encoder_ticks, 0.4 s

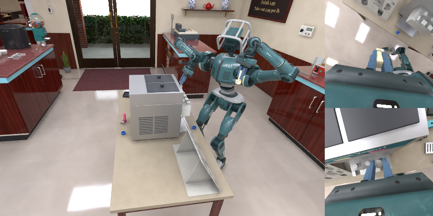R joints 125 24 -107 106 95 -88 107, 468 -104 371, 37 -22 -90, -50 -86 1, 21. L joints 139 61 -93 104 120 -114 36, 359 296 525, 16 -4 -99, -22 -97 1, 13. Torso joints 363. Base. Camera 1434 844 944, -55 -66 -52, -78 62 3
3465,2324,827,3250,3134,1046,3262,21,3634,2746,986,3226,3411,754,2460,13,363,0,0,2048

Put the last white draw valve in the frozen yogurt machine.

3452,2326,820,3249,3120,1055,3261,0,3634,2746,985,3226,3411,753,2460,0,363,0,0,2048
